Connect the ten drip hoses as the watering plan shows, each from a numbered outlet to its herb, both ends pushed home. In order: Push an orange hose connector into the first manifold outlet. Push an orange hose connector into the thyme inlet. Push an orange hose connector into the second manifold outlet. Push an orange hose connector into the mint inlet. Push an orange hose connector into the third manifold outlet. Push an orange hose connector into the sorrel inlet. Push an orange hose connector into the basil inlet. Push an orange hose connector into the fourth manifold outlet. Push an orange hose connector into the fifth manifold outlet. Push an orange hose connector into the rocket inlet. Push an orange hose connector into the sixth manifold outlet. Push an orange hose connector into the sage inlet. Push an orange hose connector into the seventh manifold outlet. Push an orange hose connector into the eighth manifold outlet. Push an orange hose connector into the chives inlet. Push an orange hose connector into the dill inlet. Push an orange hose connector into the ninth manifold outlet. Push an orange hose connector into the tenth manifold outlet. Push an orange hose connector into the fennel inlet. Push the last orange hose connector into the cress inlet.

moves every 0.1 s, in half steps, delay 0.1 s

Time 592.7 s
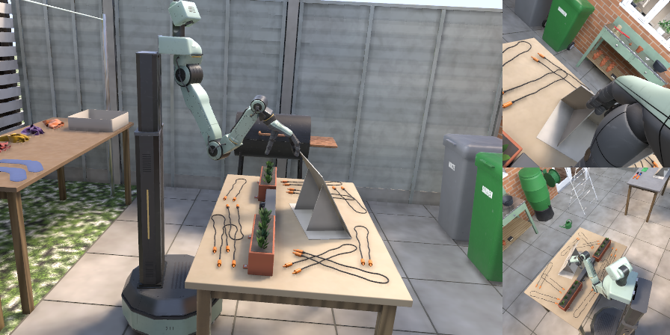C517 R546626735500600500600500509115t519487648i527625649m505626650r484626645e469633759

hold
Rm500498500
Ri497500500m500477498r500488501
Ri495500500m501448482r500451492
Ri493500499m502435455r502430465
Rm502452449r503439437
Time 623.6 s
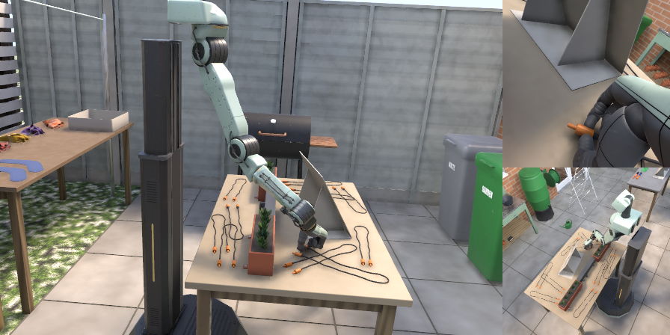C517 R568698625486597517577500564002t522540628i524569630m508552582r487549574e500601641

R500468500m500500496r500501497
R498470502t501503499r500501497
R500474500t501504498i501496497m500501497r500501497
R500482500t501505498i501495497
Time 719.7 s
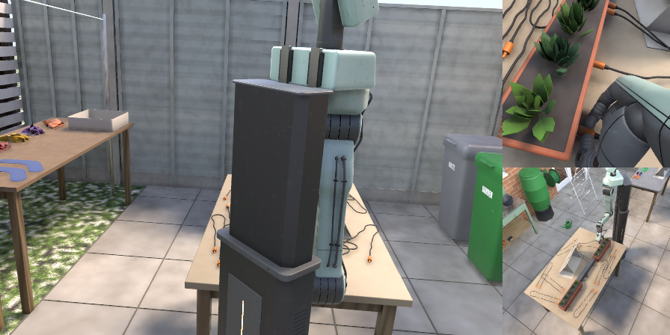C517 R536692581464589472523537590000t521542628i524568630m508554576r487552568e555647484

R482502500
R480502499
hold
hold
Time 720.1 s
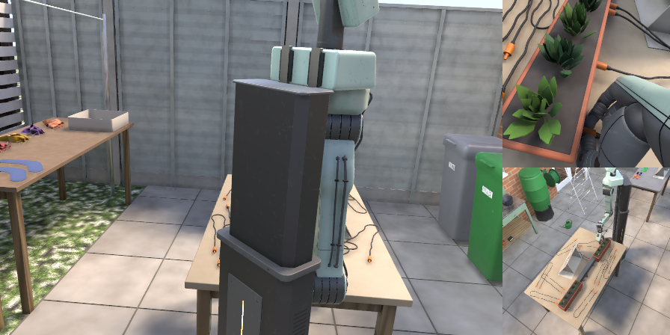C517 R535692581464589472524537590000t518543627i524568630m508554575r487552567e555647484

hold
R496502499t504511495i503488494
R508504499t501500500i500499500
R508504499i499500500
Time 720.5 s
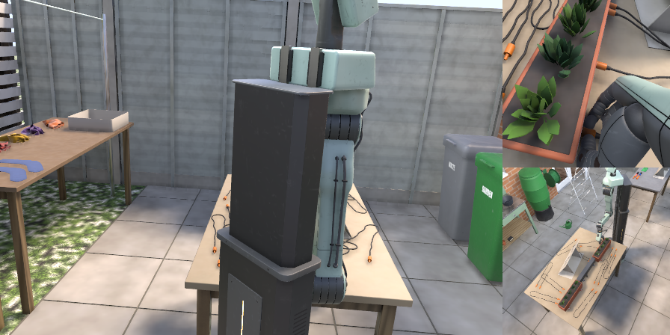C517 R535692581464589472523537590000t519542628i526568630m508554575r487552567e555647484

R504502498t499500500i499501500
R504500498t499500499i499501499
R506498499t499499499
R505488504t499495500i499505499m500500501r500500501
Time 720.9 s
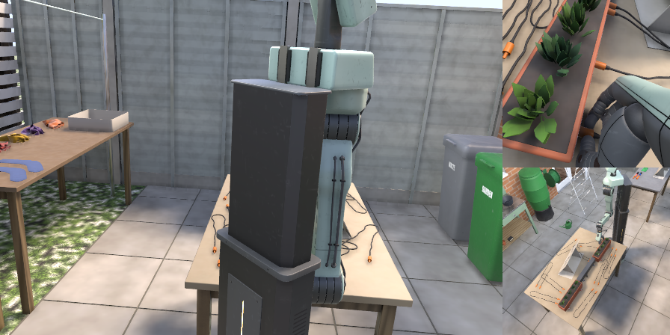C517 R536692581465589472523537590003t519540628i524570631m508554575r487552567e555647484

R502476510t502490502i499510500m500499506r500498506
R505462517t503489502i498513500m500498509r500496508
R512450520500498497500t503489501i498512500m500499510r500497508
R528444523503486497500t501490502i499510500m500500507r500499506
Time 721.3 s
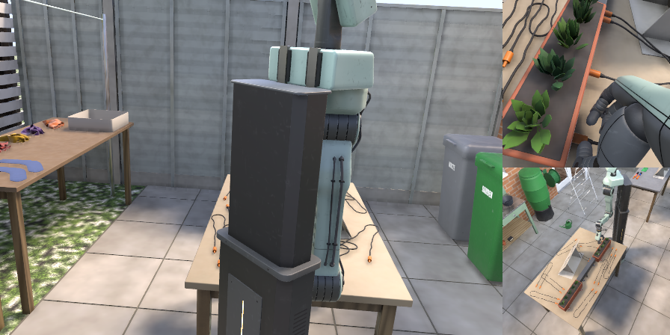C517 R537686584465590472523537590018t520530629i523582630m508552582r487549574e554647487

R543442527505470494500t498490507i498510505m500500505r500500504
R561458536509458492500t496489513i497510511m500500503r500500503
R575476548511452493500t499489515i498509514
R581490556511448493500t501492511i499507512
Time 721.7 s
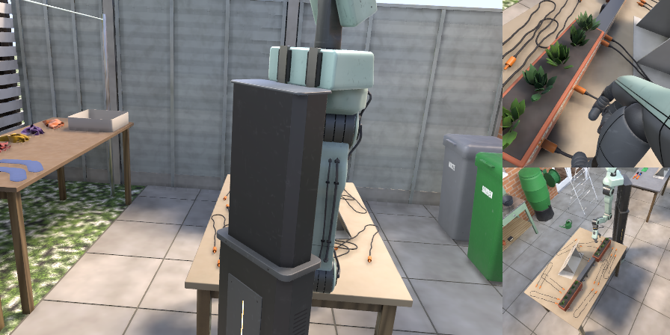C517 R549676591477593470502531595038t518517639i520595639m508552589r487548579e554648499

R584502561513446493500t502497505
R588512563514446496500
R591518566514446496500t500501500i500500501
R592522567514446499500
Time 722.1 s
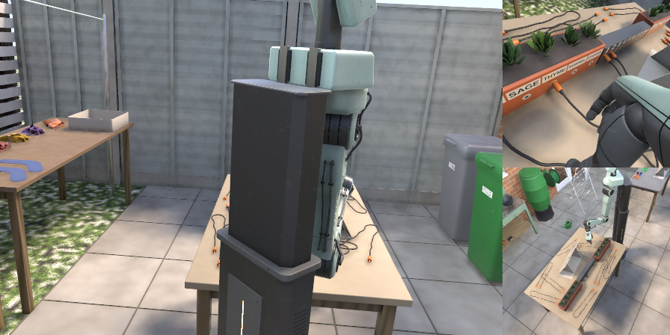C517 R568677604492596473464522590045t520512647i520600648m508552589r487548579e559648517

R586524562513450500500
R575524551513456500500t500499500
R553524536510464500500
R535528521507474501500t499499500
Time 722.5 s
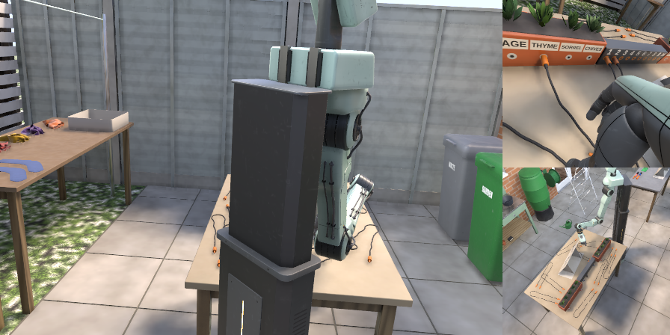C517 R587682617499598480433514573045t520512647i519601648m508552589r487548579e571643535

R516536508506486499500t499500500
R504540501
R500536497
R500524490
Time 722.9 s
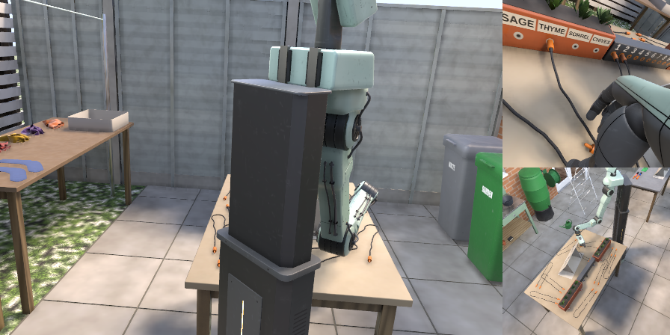C517 R590690619501598483426512567046t519512647i519601648m508552589r487548579e574641538

R505512475
R507504462
R509502454
R511502452
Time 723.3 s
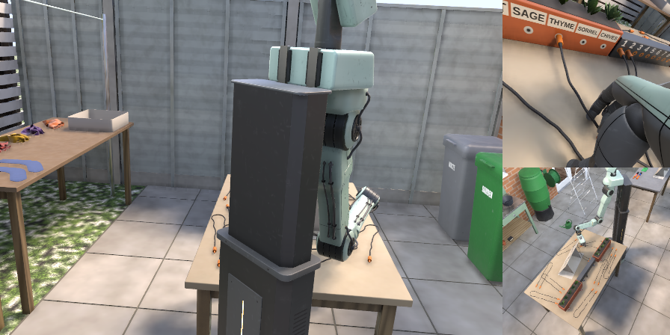C517 R591693613501599483427512567046t519512647i519601648m508552589r487548579e572642534

R509502454
R508500455
R507500459
R505496468
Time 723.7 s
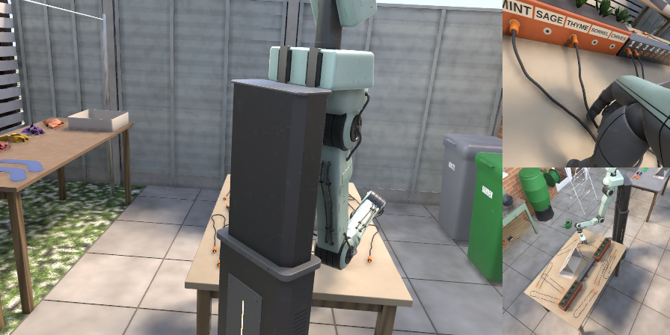C517 R593693603501599484427512567046t519512647i519601648m508552589r487548579e570645527

R503482490i500499500
R504468508
R504464521t499500500
R501468524
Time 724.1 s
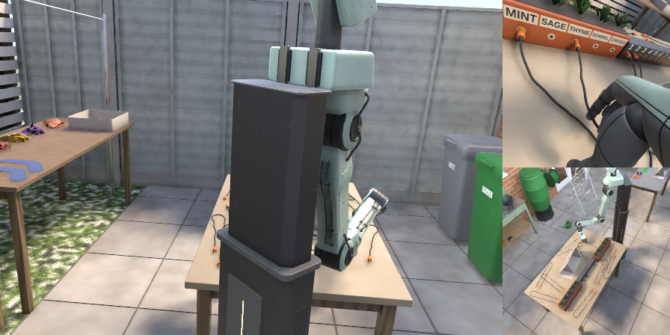C517 R594688601501599483427512567046t519512647i519601648m508552589r487548579e570645525

R500482513
R500496503i500498500
hold
hold
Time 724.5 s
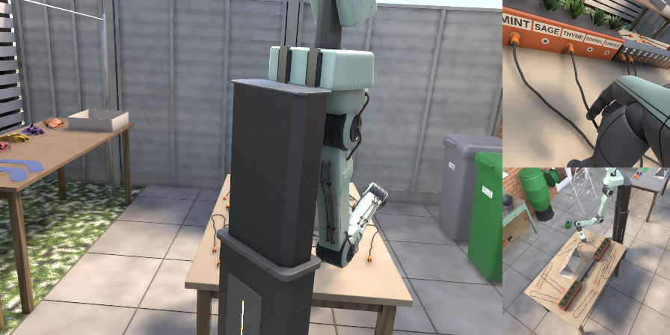C517 R594685604501599483427512567045t518512647i519600648m508552589r487548579e571644528

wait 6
Ri500500499
R502496504t502501499i500498496
R505492517503500503500t502505492i501495490
R508488532503500505500t503508485i502492485
R514490550505500507500t502509484i502490487
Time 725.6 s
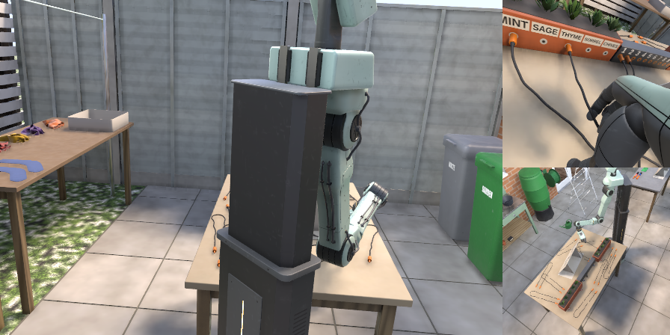C517 R594684606500599484426511567042t520514645i520597644m508552589r487548579e572644529

R519494565506500508500t502510489i502490492
R523498576506500508500t501510495i501490497
R525500577506502505500t500510498i501490499
R523504567506502505500i501495500
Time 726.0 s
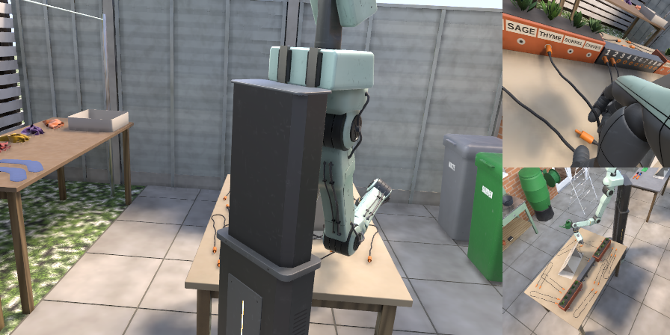C517 R598683619495599487426505567024t522526629i522585631m508552589r487548579e579639540

R518510551505500504500i500496500
R512512533t501500500i500498500
R506512518504500501500t501500500
R502508507t500502500
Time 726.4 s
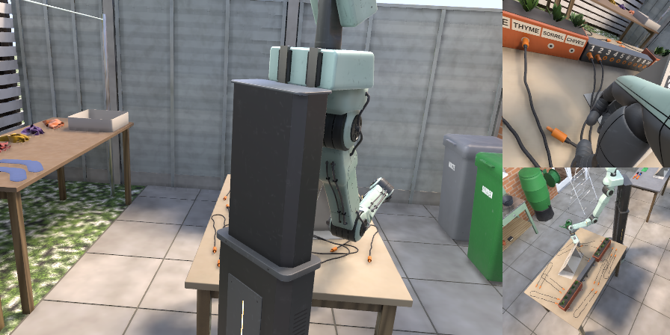C517 R602685631492599489426501567014t522533629i523579631m508552589r487548579e585633549

Rt500501499i501497499
Rt499500500i500499500
Rt500501500i500501500
R495504496
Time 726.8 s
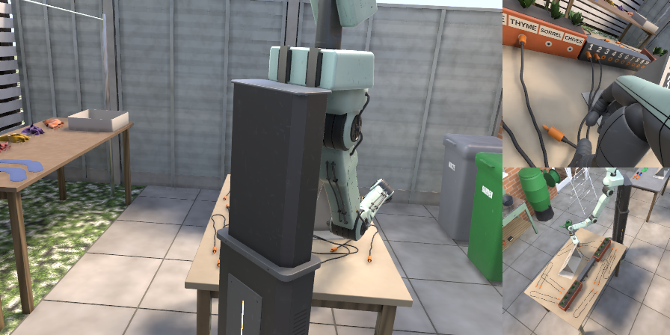C517 R602686632492599491426500567012t522534628i524577630m508552589r487548579e585632549

R483516483500502500500i500501500
R476524475500504500500
R484516485
hold
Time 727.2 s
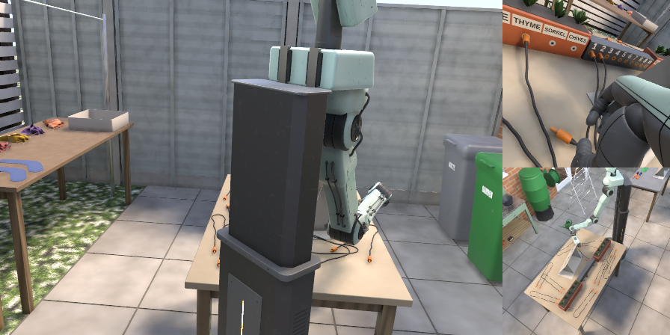C517 R599689629492599491427500568012t522535628i523578630m508552589r487548579e582635546

R500500500
hold
R498502499
R497512495
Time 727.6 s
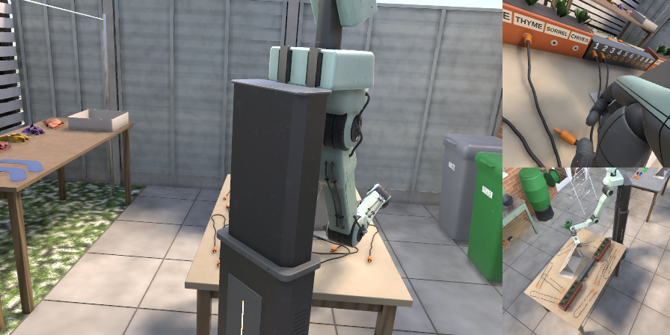C517 R599689629492599491427500569012t522535628i523578630m508552589r487548579e582636545

R494522492498502499500
R492526491
R492526494500502500500
R495526496
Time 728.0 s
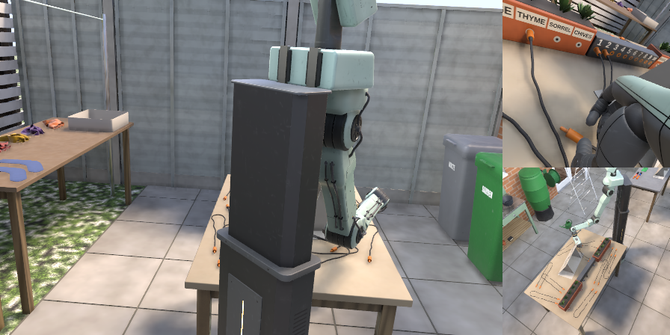C517 R597693627492599491428501569012t522535628i523578630m508552589r487548579e580637543

R498522496
R498518496
R500514500
hold
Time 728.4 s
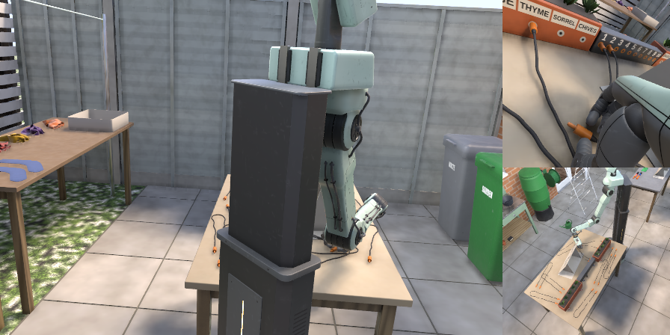C517 R597698626491599491428500570012t522535628i523578630m508552589r487548579e580637543

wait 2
Rt500502500i500498500
Rt500505500i500496500
Ri500496500
Ri501496500
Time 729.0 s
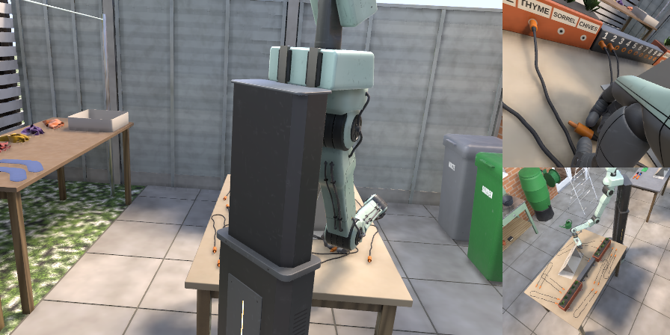C517 R597699627492599491428500570008t522537629i524576630m508552589r487548579e580637543

Ri501496500
Ri501496500
Rt500502500i500496500
Rt500499500i499500500
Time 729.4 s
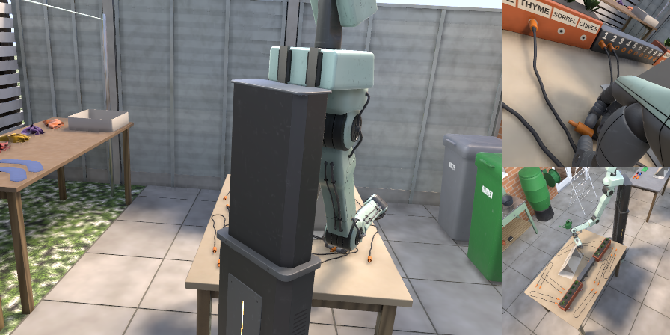C517 R597699627492599491428500570003t522539629i525571630m508552589r487548579e580637543

Rt500501499i500498499
Rt500504497i501495497m500500497r500501497
Rt501508496i502492496m500500496r500500496
Ri501493497
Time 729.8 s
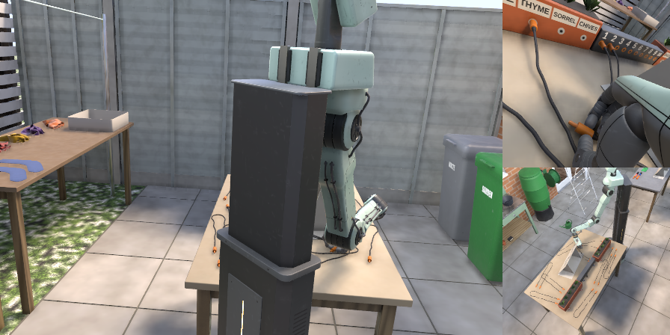C517 R597699627492599491428500570002t522540628i524570630m508552588r487549578e580637543

R498498499t501508497i501493497m500500496r500500497
R498494499t501508498m500500496r500500497
R500490500m500500496r500500497
R500484500i501493497m500500496r500501497
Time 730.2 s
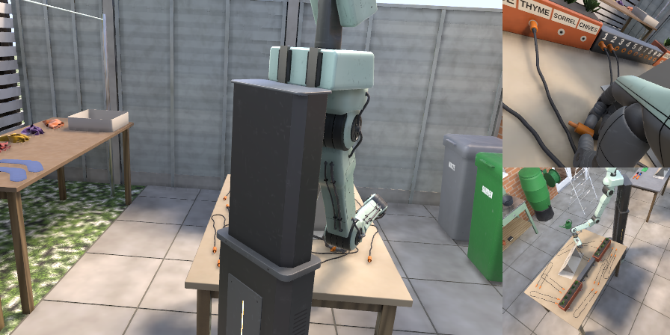C517 R597699626492599491428500570001t522541628i524569630m508552583r487549574e580638542

R500478500m500500496r500501497
R500472500
R500468500m500501497r500501497
R500470500
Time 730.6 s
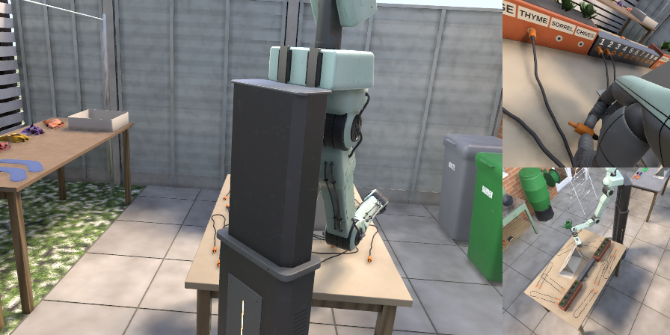C517 R597693627492599491428500570001t522541628i524569630m508552578r487549570e580638542

R500478500
R500490500m500501499r500502499
R500496500
hold
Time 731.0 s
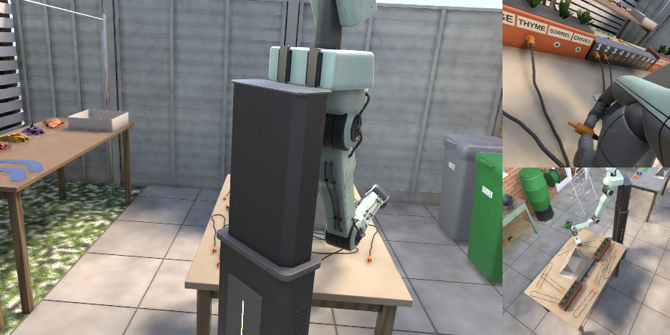C517 R597689626492599491428500570002t522541628i524569630m508554576r487552568e580638542

hold
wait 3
R484490495498508499500
R466480488497518495500
R439476486495526493500
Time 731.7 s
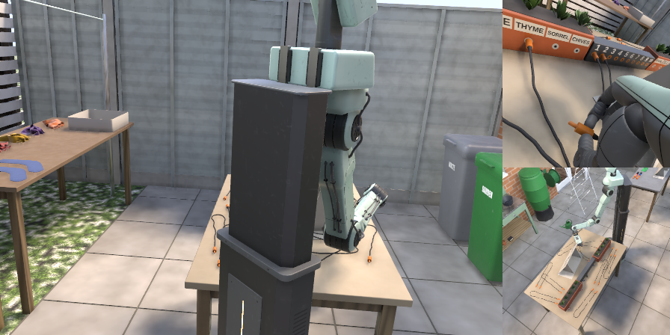C517 R594688626492599490431502573002t522541628i524569630m508554576r487552568e579638541

R414474489495530493500
R399470503494534492500
R393466521491536492500
R397464545488536496500
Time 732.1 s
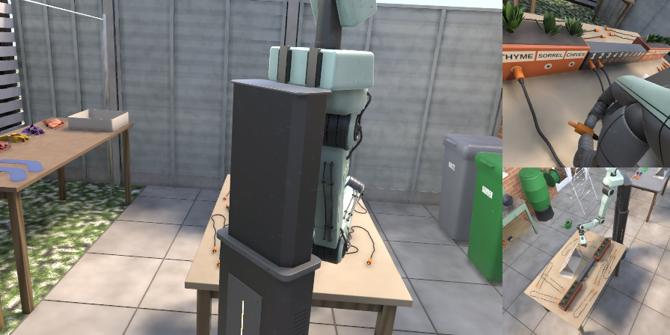C517 R575681625495599487452509587002t522541628i524569630m508554576r487552568e567644532

R406462565488536496500
R421466585488534496500
R436474598487534497500
R457486604488530498500
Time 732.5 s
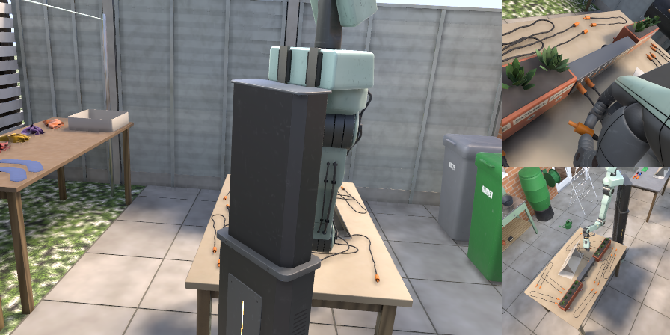C517 R555674641495597478477520595002t522541628i524569630m508554576r487552568e560641542

R474496605492526501500
R488508594494524501500
R500518580496520499500
R504524571497516500500
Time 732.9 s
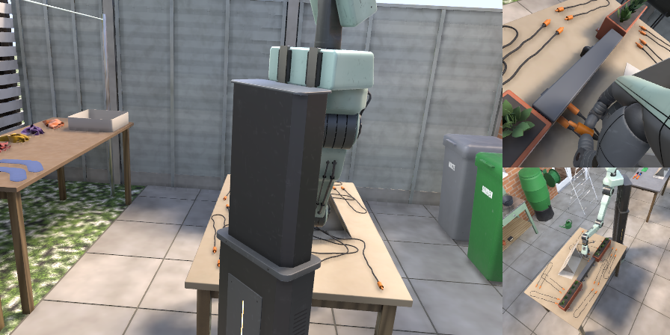C517 R550674662490595472496528596002t522541628i524569630m508554576r487552568e557630563

R506528562499512502500
R508536550500510500500
R510540544500510500500
R509544536500508500500
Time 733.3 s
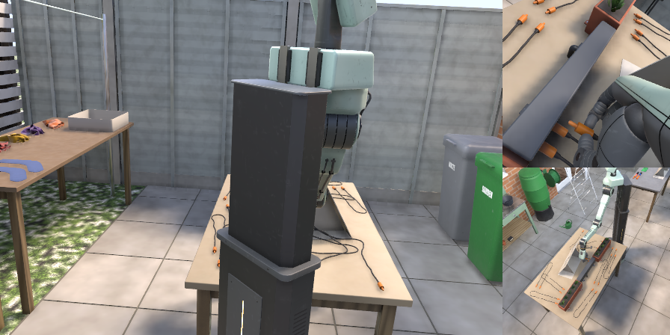C517 R551681675487594469505531595002t522541628i524569630m508554576r487552568e558619576

R507550526500506500500
R503548515
R502536507503502500500
R503522503
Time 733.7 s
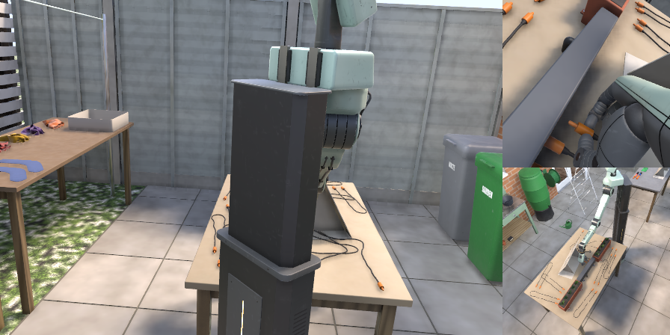C517 R551691680486594469508533594002t522541628i524569630m508554576r487552568e558609585

R503510500
hold
hold
hold
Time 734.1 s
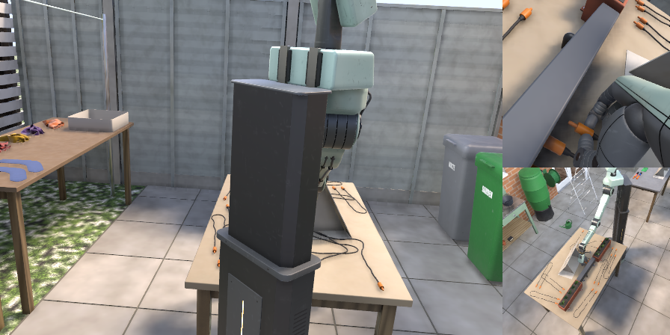C517 R551693680486594470509532594002t522541628i524569630m508554576r487552568e558608585

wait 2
R499498502
R490498500
R482498500
R482498500
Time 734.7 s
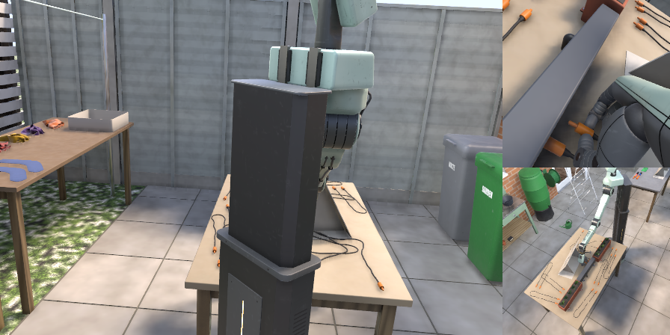C517 R550693680486594470509532594002t522541628i524569630m508554576r487552568e558608585

R486498501
R490500500
R493500499
R494500501
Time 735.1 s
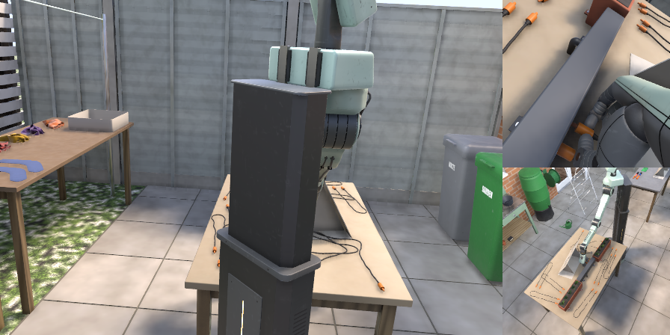C517 R547692680486594470509532594002t522541628i524569630m508554576r487552568e556608585

hold
hold
R497500500500502500500t502510495i502490495
R493500499500506497500t503517491i503484491m500500501r500499501
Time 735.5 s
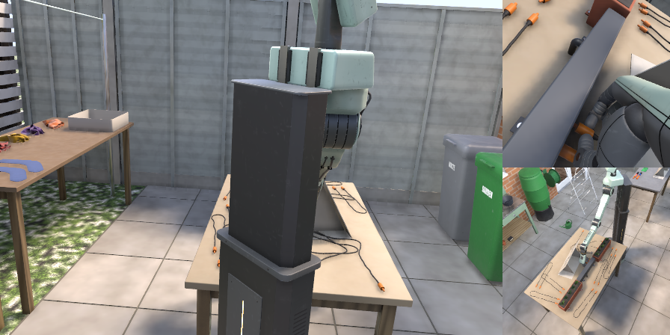C517 R547692681486594470509532594002t522541628i524569630m508554576r487552568e556608585

R490500500500508497500t504522488i504480488
R488500498500508497500i503480487r499500500
R484500497500508497500t504521489i501478487m500500499r500500499
R483498496500508497500i503478487
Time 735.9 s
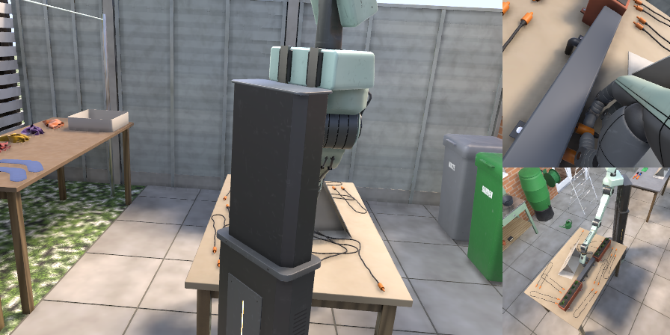C517 R546693681485594470515532594000t521543627i526569630m508554577r486551568e554609585

R483500496500508497500t506521489
R481502498500508497500
R478502498
R476500498
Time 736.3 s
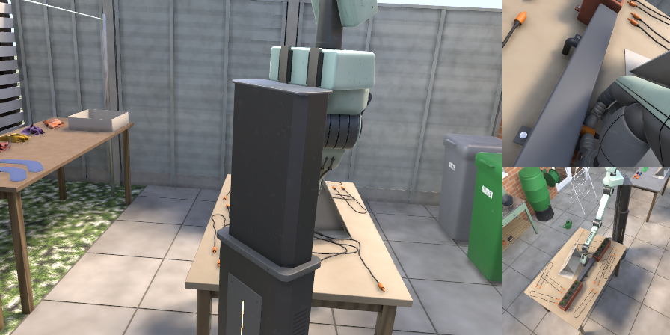C517 R544692680485595471522531592000t520543627i525569630m508554576r487551567e553610584

R474500500t506521488
R477502500
hold
hold
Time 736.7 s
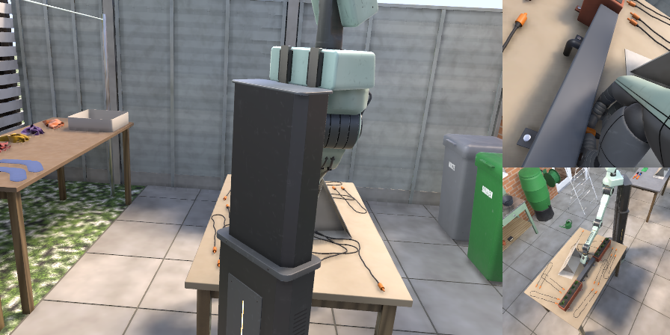C517 R543692681485595472523531592000t519544627i524569630m508554576r487551567e552610584

R494500501t503511495i502488494
R507500503t500499500i500499500
R510500503i500501500
R507500501
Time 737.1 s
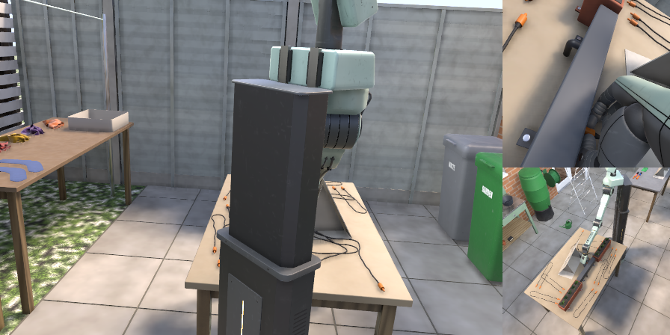C517 R543692681485595472522531592001t519542628i524569631m508554576r487551567e552609584

R507500501t500501499
R507496501t500500499i500501499
R507488504t500498499i500504499
R505478507t500497499i500504500
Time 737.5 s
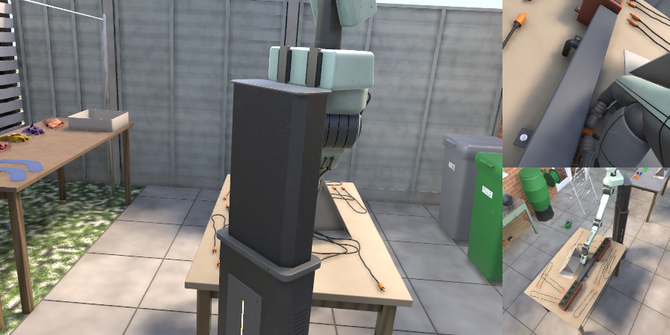C517 R544692681486595472522531593003t519540627i524571631m508554576r487551567e552609584

R506462512t501498500m500499503r500499502
R506446515t502499501m500499507r500499506
R502434510t502500502i499501500r500497508
R500426503t502500501m500500507r500498508
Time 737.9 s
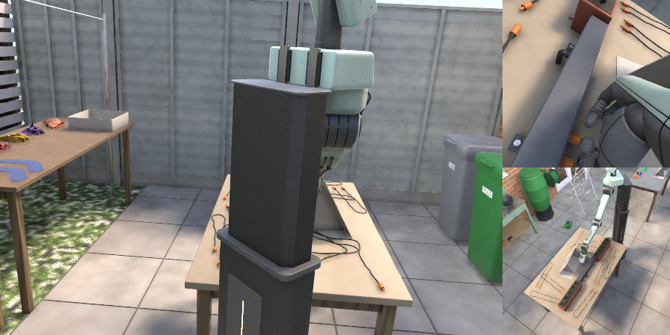C517 R546684684486595472522531592007t520538627i524575630m508553579r487550570e553608585

R501412498m500500507r500499506
R503400497r500500504
R500408500t501499501m500500504
R497426503
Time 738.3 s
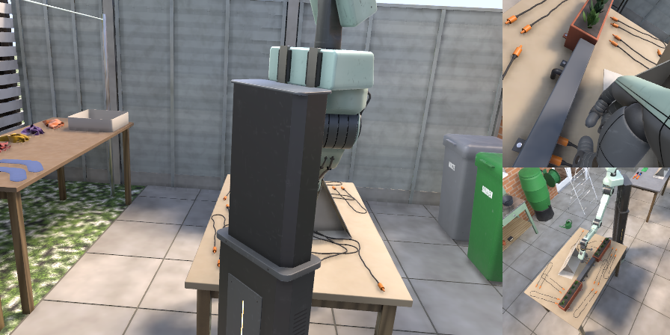C517 R546664684486595472522530593007t522538628i524575630m508553588r487548578e553609585

R497446503
R500464500
R500482497
hold
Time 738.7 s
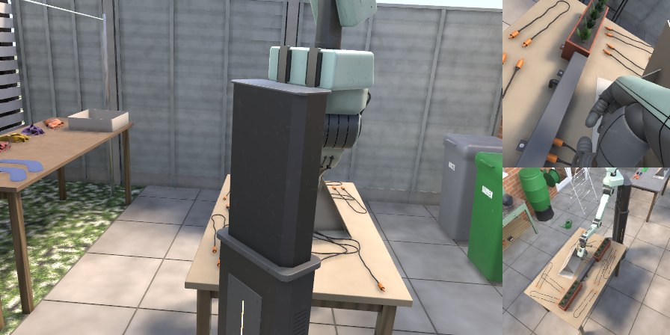C517 R546652684486595472522531593008t522537629i524575631m508553589r487548579e553606587

hold
hold
R500498500
R500488500e500486500
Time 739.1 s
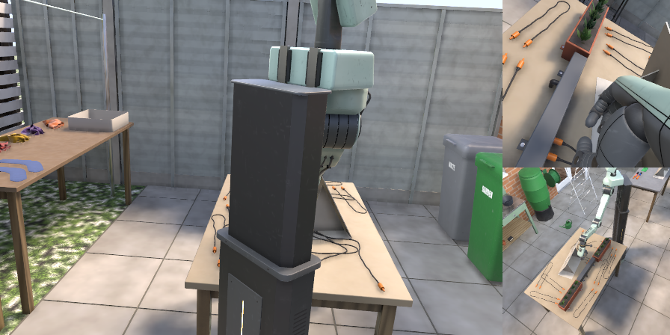C517 R546651684486595471522531592008t522537629i524575631m508553589r487548579e553606587

R500472500e500470500
R500460500e500460500
R501452498e499456502
R500446500e500454503
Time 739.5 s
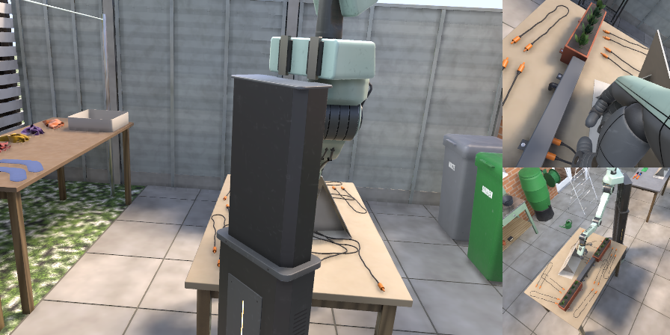C517 R546644684486595471522531592008t522537629i524575631m508553589r487548579e553600587

R500450500e500456503
R500458500e499458502
R500460500e500458500
R500458500e500458500
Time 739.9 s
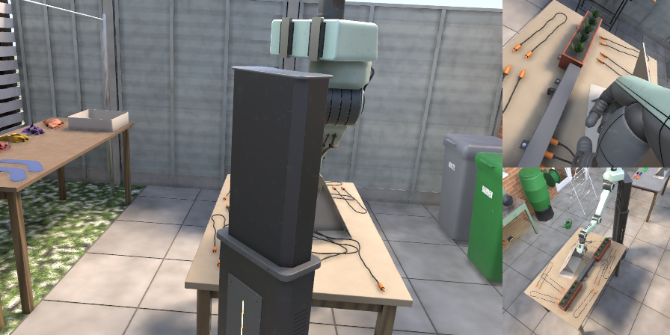C517 R546634684486595471522531592008t522537629i524575631m508553589r487548579e553590587

R500458500e500458500
R500460500e500458500
R501458498e500458500
R501458498e500458500
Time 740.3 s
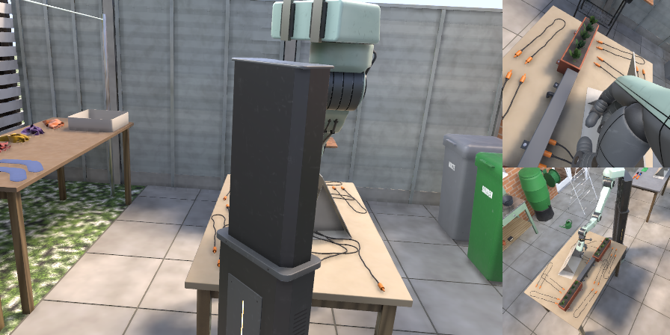C517 R546624684486595471522531592008t522537629i524575631m508553589r487548579e553581587

R500462500e500458500
R500472500e498462499
R500484500e498476499
hold
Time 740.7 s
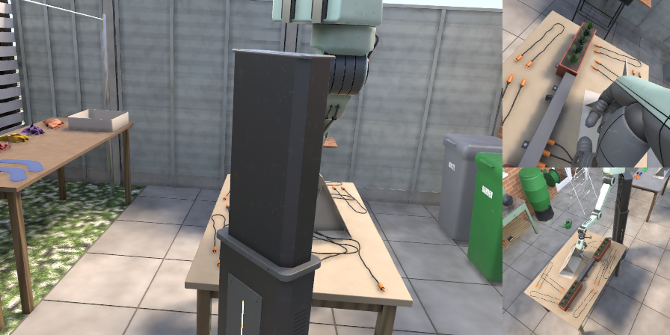C517 R546617684486595471522531592008t522537629i524575631m508553589r487548579e553572587

hold
hold
hold
R502498481503492500500t500498500i500502500
